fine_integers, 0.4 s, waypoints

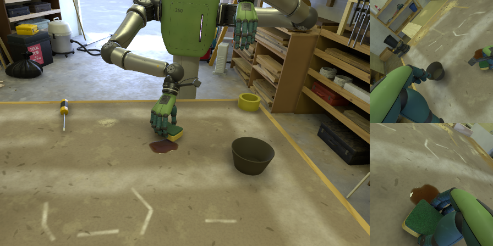R 636 -29 24, 6 13 -99, 92 -40 0, 51, tips 15 9 125, 21 76 126, 4 74 126, -13 71 122, -28 71 109. L 484 195 339, 0 0 -100, -100 0 0, 96, tips 15 12 123, 21 -106 124, 4 -106 125, -13 -107 122, -28 -104 102. Camera 1507 39 585, -86 -1 -51, -5 100 7
63646,-2895,2368,-25569,-16827,-1857,5106,1538,915,12485,2107,7612,12580,405,7430,12557,-1282,7082,12193,-2770,7090,10940,48370,19466,33864,22204,-22214,0,9600,1507,1198,12309,2109,-10565,12424,400,-10619,12530,-1253,-10690,12154,-2813,-10437,10222

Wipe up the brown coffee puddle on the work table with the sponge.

68111,-4815,1666,-25577,-16818,-1896,3582,1457,1407,12478,2106,7388,12563,411,7260,12527,-1254,6869,12110,-2757,7111,10939,48372,19461,33865,22202,-22214,-1,9600,1507,1198,12309,2109,-10565,12424,400,-10619,12530,-1253,-10690,12154,-2813,-10437,10222
